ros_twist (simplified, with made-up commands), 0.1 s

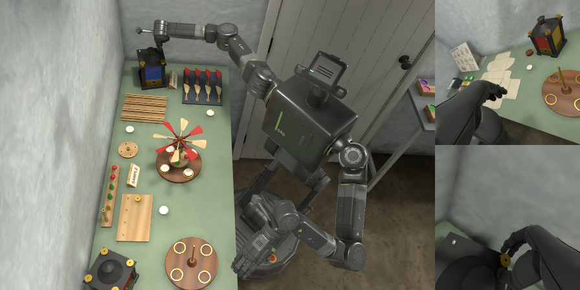R 27 -867 178, 0 0 -100, -63 -78 0, 26, tips 14 26 124, 25 67 126, 7 67 125, -10 41 57, -22 40 52. L 483 203 287, 0 0 -100, -100 0 0, 96, tips 15 12 123, 21 -106 124, 4 -106 125, -13 -107 122, -28 -104 102. Base. Camera 939 374 1521, -45 -37 -81, -74 67 10

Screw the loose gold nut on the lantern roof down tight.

right_twist: {linear: {x: 0.000, y: -0.003, z: -0.001}, angular: {x: 0.02, y: 0.01, z: 1.99}}
right_gripper: {position: 0.027}
right_thumb: {thumb_x: 0.000, thumb_y: 0.000, thumb_z: 0.000}
right_index: {index_x: 0.000, index_y: 0.000, index_z: 0.000}
right_middle: {middle_x: 0.000, middle_y: 0.000, middle_z: 0.000}
right_ring: {ring_x: 0.002, ring_y: -0.006, ring_z: 0.016}
right_little: {little_x: -0.009, little_y: -0.003, little_z: 0.015}
left_twist: {linear: {x: 0.000, y: 0.000, z: 0.000}, angular: {x: 0.00, y: 0.00, z: 0.00}}
left_gripper: {position: 0.096}
left_thumb: {thumb_x: 0.000, thumb_y: 0.000, thumb_z: 0.000}
left_index: {index_x: 0.000, index_y: 0.000, index_z: 0.000}
left_middle: {middle_x: 0.000, middle_y: 0.000, middle_z: 0.000}
left_ring: {ring_x: 0.000, ring_y: 0.000, ring_z: 0.000}
left_little: {little_x: 0.000, little_y: 0.000, little_z: 0.000}
cmd_vel: {linear: {x: 0.000, y: 0.000}, angular: {z: 0.00}}
